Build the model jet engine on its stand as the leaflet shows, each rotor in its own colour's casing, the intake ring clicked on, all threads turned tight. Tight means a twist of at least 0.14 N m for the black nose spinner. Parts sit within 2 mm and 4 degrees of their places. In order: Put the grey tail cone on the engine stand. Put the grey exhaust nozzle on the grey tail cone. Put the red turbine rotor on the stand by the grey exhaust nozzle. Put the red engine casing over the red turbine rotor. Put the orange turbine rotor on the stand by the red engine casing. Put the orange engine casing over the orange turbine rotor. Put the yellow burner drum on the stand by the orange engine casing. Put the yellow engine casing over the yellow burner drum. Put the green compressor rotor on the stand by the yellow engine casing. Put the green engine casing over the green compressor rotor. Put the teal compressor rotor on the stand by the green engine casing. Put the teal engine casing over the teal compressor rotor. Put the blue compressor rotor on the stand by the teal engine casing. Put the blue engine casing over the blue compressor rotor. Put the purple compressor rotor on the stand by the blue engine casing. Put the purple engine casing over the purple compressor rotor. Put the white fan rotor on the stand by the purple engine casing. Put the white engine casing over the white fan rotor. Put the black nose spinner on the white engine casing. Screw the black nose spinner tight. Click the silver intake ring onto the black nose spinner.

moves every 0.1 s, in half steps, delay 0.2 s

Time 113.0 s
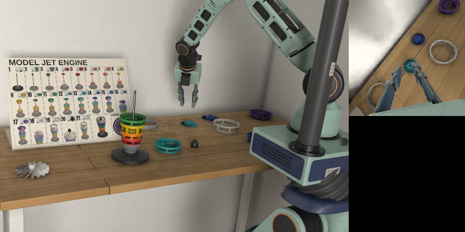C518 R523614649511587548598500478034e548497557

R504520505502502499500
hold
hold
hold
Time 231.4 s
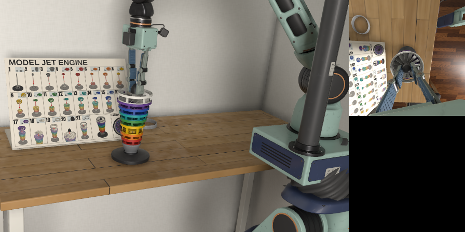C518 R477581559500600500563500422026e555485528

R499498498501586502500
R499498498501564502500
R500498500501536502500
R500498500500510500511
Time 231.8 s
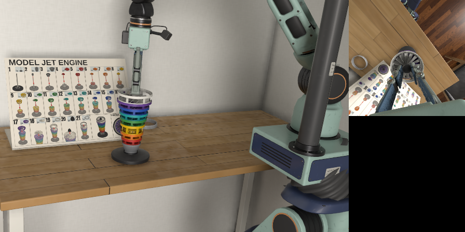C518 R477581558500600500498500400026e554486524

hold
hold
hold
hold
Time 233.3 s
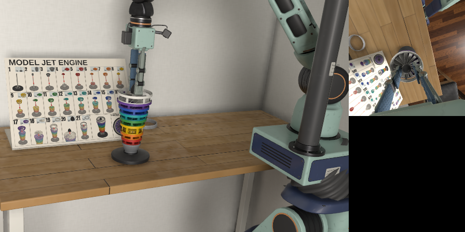C518 R477581558500600500551500414037e555485527

R501500502500394500500
R500500500500396500500
R500500500502396499500
R500500500502396499500
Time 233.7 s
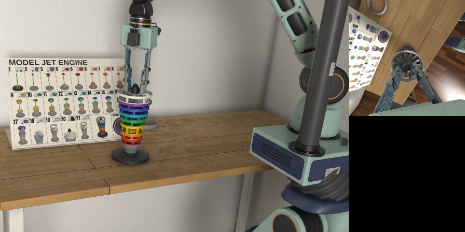C518 R477581559500600500598500478037e556485531

R500500500500394500500
R500500500499394498500
R500500500499394498500
R500500500500396500500
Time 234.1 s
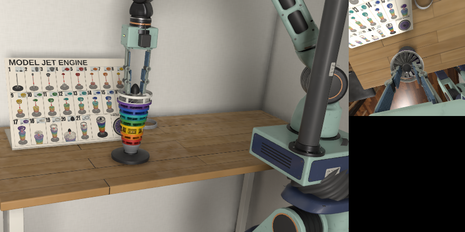C518 R477581559500600500583500555037e557484536

R500500500500396500500e504498513
R500500500500396500500
R499502498500394500500
R501500502502394499500
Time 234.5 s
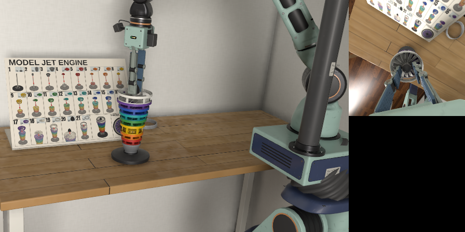C518 R477581558500600500519500598037e558484540

R500500500502394499500
R499500498500394500500
R500500500499394498500
R500500500499394498500
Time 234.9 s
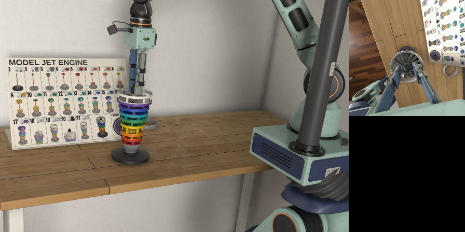C518 R477581558500600500442499582037e559484544

R500500500500394500500
R500500500500396500500
R500500500500400500500e501504512
R500502500500416500500
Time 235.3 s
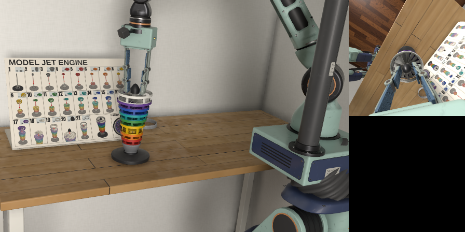C518 R477581558500600500401500514037e560484549

R499500498500436500500
R500500500500464500500
hold
hold
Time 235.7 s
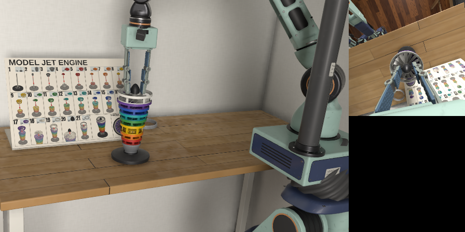C518 R477581558500600500409500458037e560485552

R499500498500502500463
hold
R500500500
hold
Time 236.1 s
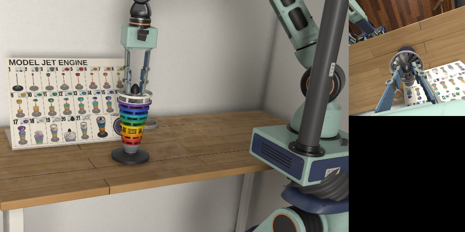C518 R477581558500600500410500456030e560485552

hold
hold
R500500500500504500500
R500500500500524500500
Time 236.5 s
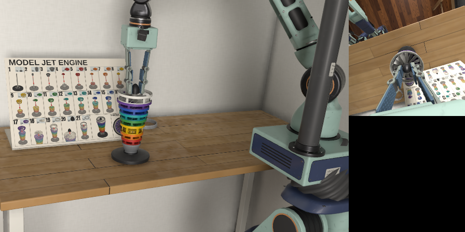C518 R477581558500600500410500457026e560485552

R500500500500548500500
R500500500500574500500
R500500500500594500500
R500500500500602500500
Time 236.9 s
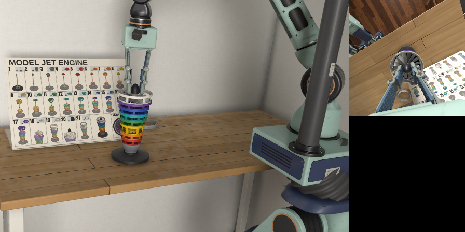C518 R477581558500600500402500481026e560485551

R500500500500602500500
R500500500500604500500
R500500500500604500500
R500500500500602500500
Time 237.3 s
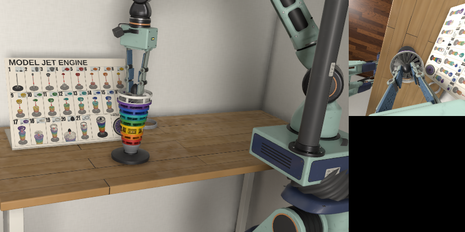C518 R477581558500600500417500555026e559484547

R502500499501604502500
R502500499501604502500
R502500499500602500500
R502500499500602500500
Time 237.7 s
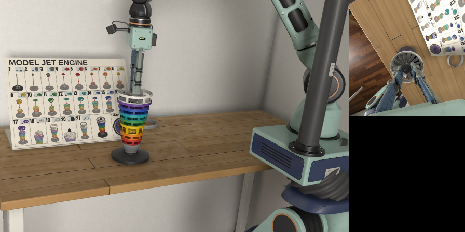C518 R477581558500600500481500598026e559484543

R502500499500604500500
R502500499500604500500e497500474
R502500499500602500500
R501502498501604502500
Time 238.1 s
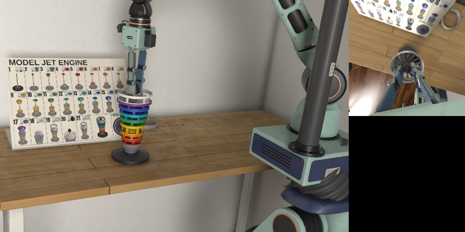C518 R477582559500600500556500583026e558484539

R501502498501602502500
R501502498500604500500
R501502498498604501500
R501504498499604502500
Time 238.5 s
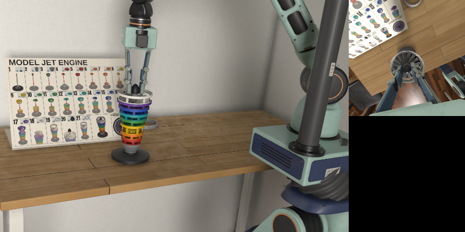C518 R477582559500600501598500519026e557484534

R501504498501602502500
R499504498500594500500
R499504498499584502500
R499504498501566502500
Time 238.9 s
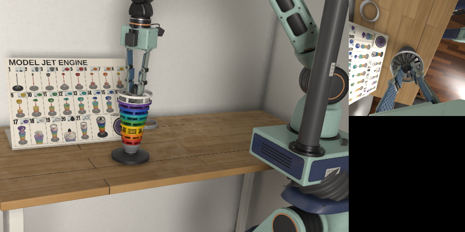C518 R477582559500600500583500445026e556485530

R499504498501552502500e494504481
R499504498501544502500
R499504498500542500500
R499504498500544500500
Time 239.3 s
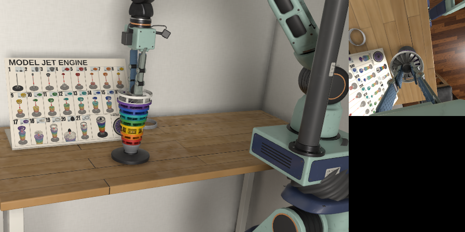C518 R477582559500600500548500413026e555486527

R499504498501542502500
R499504498500526500500
hold
hold
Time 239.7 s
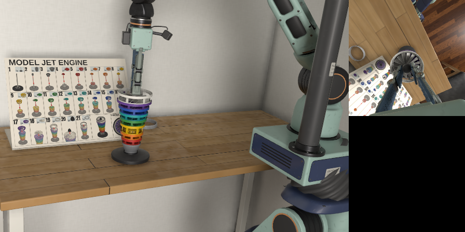C518 R477582559499600500520500402026e554486524

R500500500
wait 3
R500500500500500500518
hold
hold
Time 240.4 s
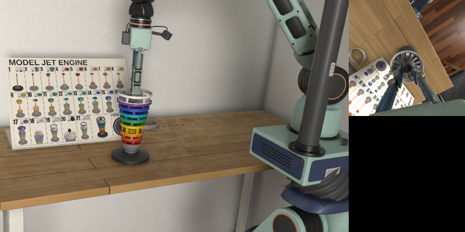C518 R477582559500600500519500402026e554486524

hold
hold
hold
R501478504
R502456514500502500500
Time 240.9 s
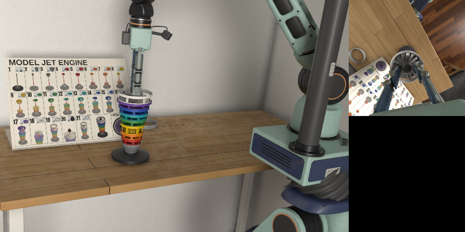C518 R477582559500600500519500402044e554486524

R505454544500504500500
R505466576500508500500
R506492598500510500500
R505512605500510500540
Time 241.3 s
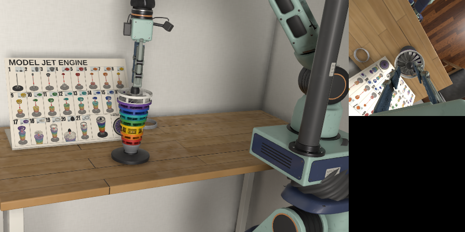C518 R477574563500600500517500401044e555485526

R508524606500510500540
R507524604500510500540
R508526606502510499540
R505530605502510501540
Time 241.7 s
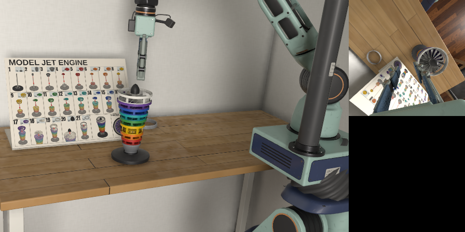C518 R479576585500600500509500400050e550490536

R506536600501510502540
R508542600500510500529
R507550596502508499500
R503558591502508501500
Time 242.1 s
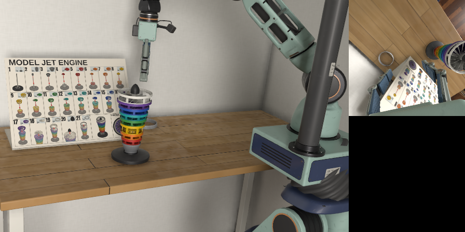C518 R480582608500600500501500400104e544498549

R504568586502508501500
R504576580501508502500
R503582568501508502500
R504586555502506501500
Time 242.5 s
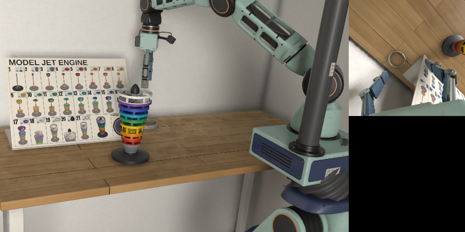C518 R482595628501600500495500400118e539511564

R500588537
R498582523502502501500
R500566513
R499544504
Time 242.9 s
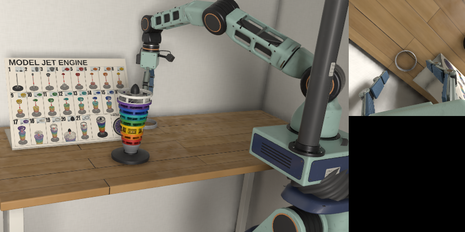C518 R483613641501600500491500400118e537525575

R500522500501500502500
hold
hold
hold
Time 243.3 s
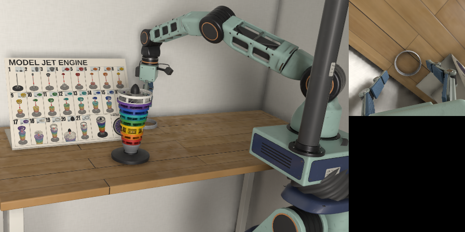C518 R483624642500600500490500400118e536530576

R498516499
R498532499
R499540496
R499536498
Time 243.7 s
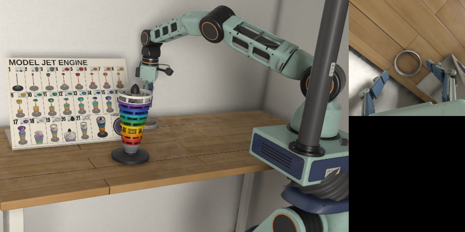C518 R483625642500600500490500400118e536531576

R499530498
R500526500
R500514500
hold
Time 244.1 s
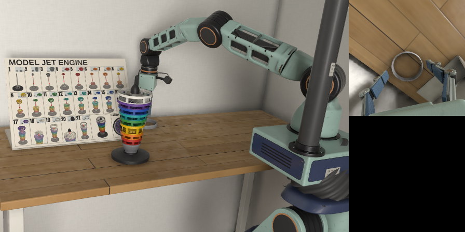C518 R482633642500600500490500400118e535535577

hold
R500500500500500500460
R500500500500500500460
R500500500500500500460
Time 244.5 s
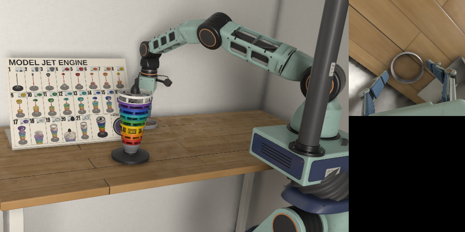C518 R483635642500600500490500400118e534535577

R500500500500500500460
R500500500500500500460
R500500500500500500490
R500500500500500500490
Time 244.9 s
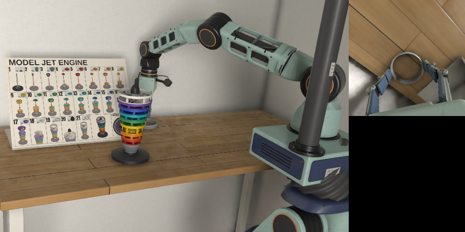C518 R483635642500600500490500400100e534535577

R500500500500500500490
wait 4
R500476500
R500452500e501478489
R499432498
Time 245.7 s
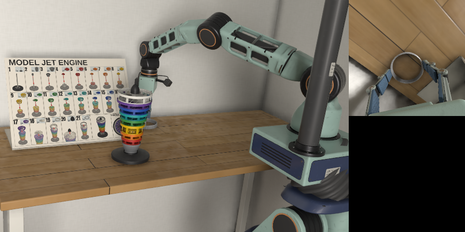C518 R483635642500600500490500400100e534535577

R499426498
R500420500
R502422499
R501422498
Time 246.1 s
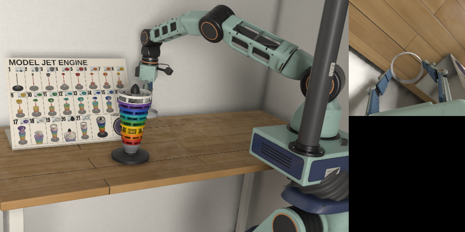C518 R482621642499600500490500400100e535529575

R502418493500498500500
R505416480500492500500
R508420464499486498500
R513426444499478498500
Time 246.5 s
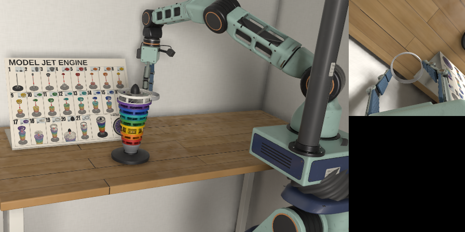C518 R483604641499600500491500400100e538521573

R518434426499472498500
R521440413499468498500
R520444411499466498500
R520446411499464498500
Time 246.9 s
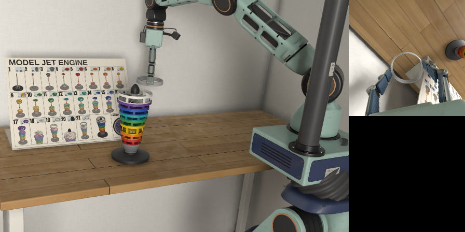C518 R485587630499600501507501400100e542506563

R521446408498464499500
R519448407498464499500
R516448406499464498500
R511454407499466498500
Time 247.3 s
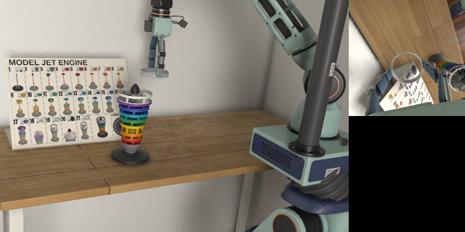C518 R489577612499600501530501405100e552490549

R502460406497464497500
R492468409497464497500
R483478411499464498500
R466492410500464500500
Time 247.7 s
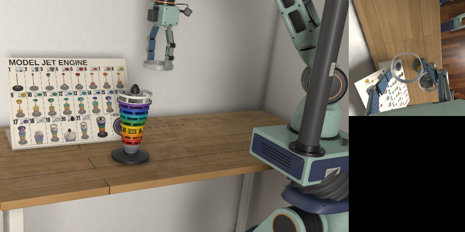C518 R492565589499600501558501418100e563480539

R450506414500466500500e481508472
R444520422499468498500
R449526433498472501500
R464528456499482502500
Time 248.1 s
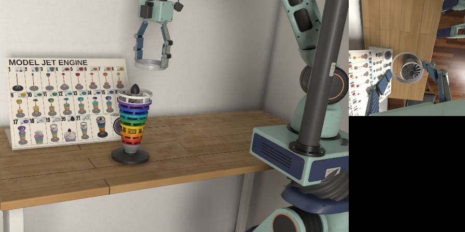C518 R485563569500600501578501437100e564479533

R478528475499490502500
R491520490
R497510497500498500500
R500504500
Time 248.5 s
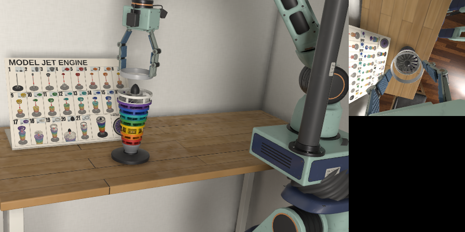C518 R477569559500600500586500449100e559483530

hold
hold
hold
R502516501
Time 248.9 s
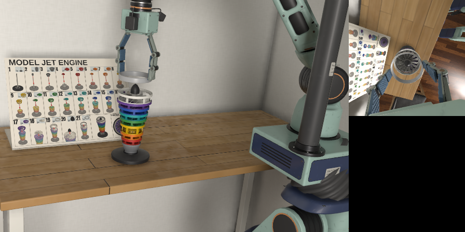C518 R476570559500600500587500450100e558483530

R502534501
R502544501
R501542502
R502534501
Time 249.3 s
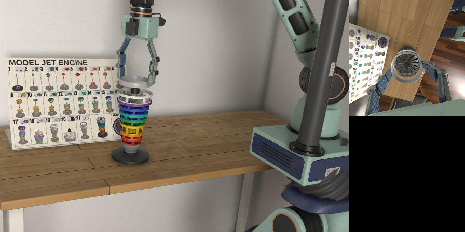C518 R477574559500600500587500450100e557484530

R500524500
R500516500
R500516500
R500522500
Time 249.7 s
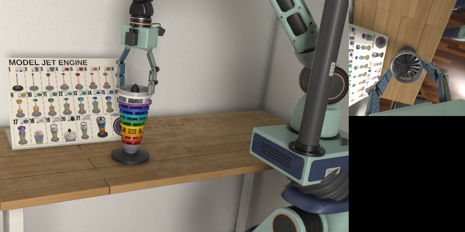C518 R477581559500600500587500450100e556485530

R500528500
R500528500
hold
hold
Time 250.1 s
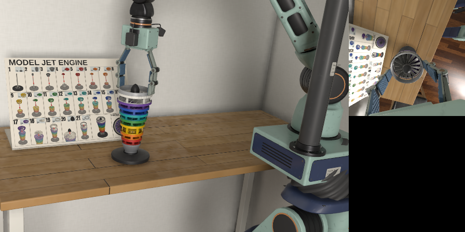C518 R477582559499600500587501450100e555485530

R500520500
R500514500
R500508500
R500504500
R500502500
hold
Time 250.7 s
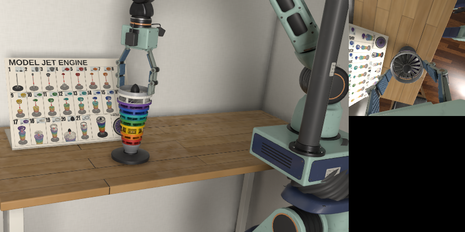C518 R477581559500600500587500450100e556485530

hold
R499502498
hold
hold
R499502498
hold
R499502496
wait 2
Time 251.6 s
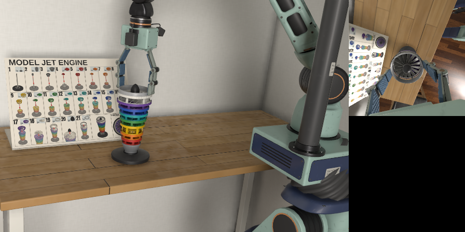C518 R477581559500600500587500450100e556485530

hold
R500504500500500500518
hold
hold
hold
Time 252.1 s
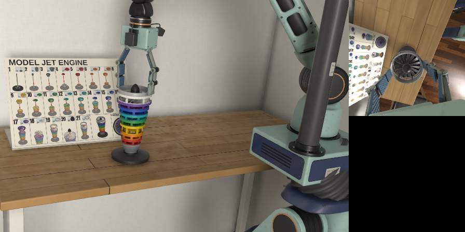C518 R477581559500600501587501450101e556485530

R502498499
hold
hold
hold
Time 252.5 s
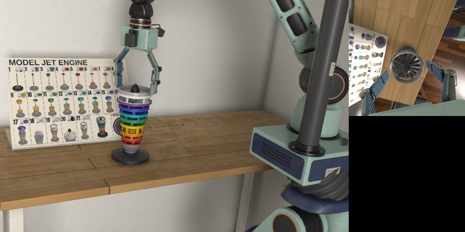C518 R477582559500600501587500450118e556485530

R500480500
R504458499
R521442494
R541438490
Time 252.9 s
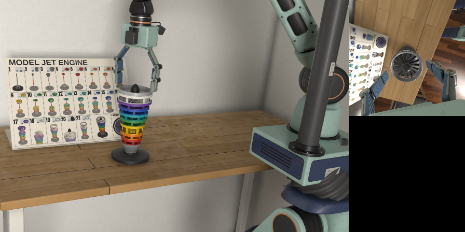C518 R477579558500600501587501450118e556484530

R567450487
R583470484
R582482482
R572486483
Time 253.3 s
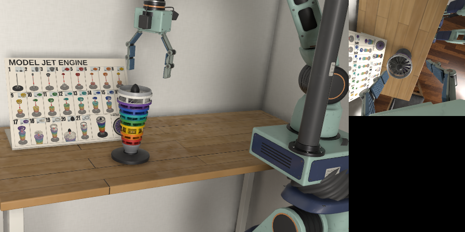C518 R488567556499600501587501450118e568478529

R555490488
R537494491
R517498495
hold
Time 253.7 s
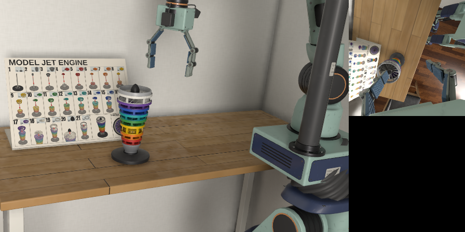C518 R503564553499600501587502450118e584471530

R500502500
hold
hold
hold
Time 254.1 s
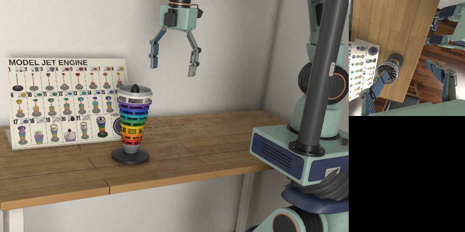C518 R504564553500600501587501450118e586471530

hold
hold
hold
hold
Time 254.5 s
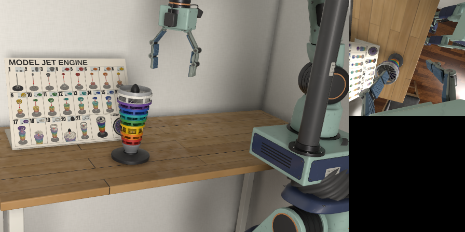C518 R504564553500600501587501450118e586471530

hold
hold
hold
hold
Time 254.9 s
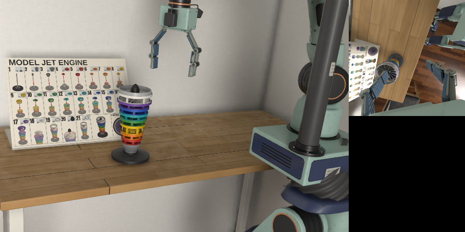C518 R504564553500600501587501450118e586471530

done
